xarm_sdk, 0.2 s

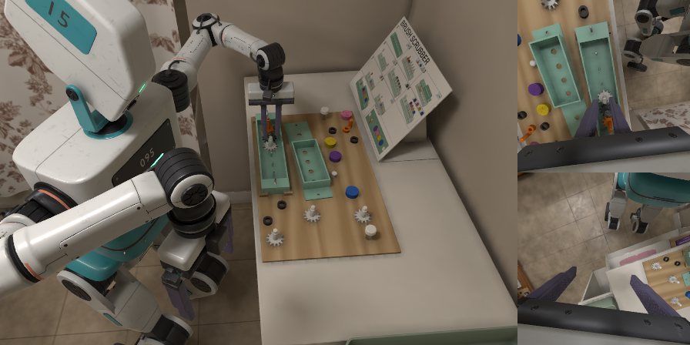R 400 -184 284, 0 0 -100, 0 100 0, 128. L 258 415 88, 0 0 -100, -90 -44 0, 26. Base. Camera 641 -458 926, -30 61 -73, 91 42 -2
right.set_servo_cartesian([400.0, -183.7, 284.3, 180.0, 0.0, 179.9])
right.set_gripper_position(850)
left.set_servo_cartesian([258.0, 414.9, 87.9, -179.9, -0.2, -63.7])
left.set_gripper_position(174)
base.move(0.0, 0.0, 0.0)

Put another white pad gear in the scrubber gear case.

right.set_servo_cartesian([400.2, -183.7, 284.2, 179.9, 0.0, 179.9])
left.set_servo_cartesian([281.6, 393.0, 88.9, -180.4, 0.1, -63.2])
left.set_gripper_position(227)
base.move(-0.1, 0.0, 0.0)
